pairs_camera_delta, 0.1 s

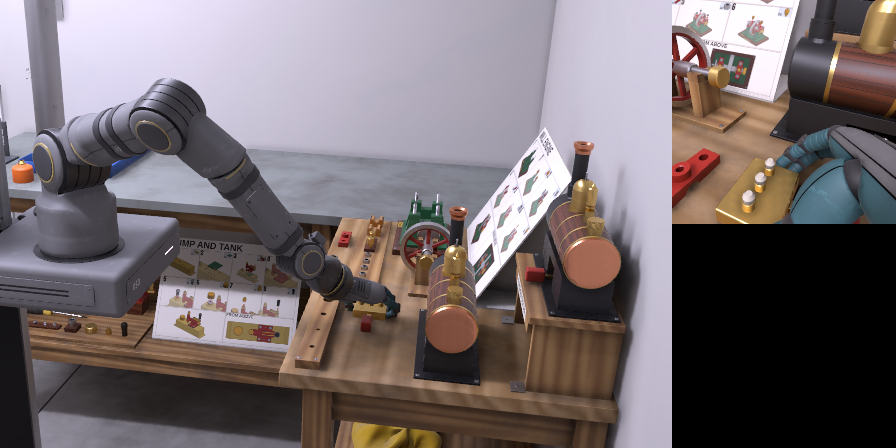R 62 154 1394, 7 53 84, 99 9 -14, 57, tips 13 5 104, 20 75 105, 6 74 105. Base. Camera 636, 4 -94 -34

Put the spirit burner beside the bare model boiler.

position x=+0 y=+1 z=+0 rotation rx=+0.0 ry=-0.1 rz=+0.2 grip=-16 thumb thumb_x=+1 thumb_y=+14 thumb_z=+0 index index_x=+0 index_y=-7 index_z=+0 middle middle_x=-1 middle_y=-10 middle_z=-1 | base forward=+0 left=+0 turn_left=+0.0
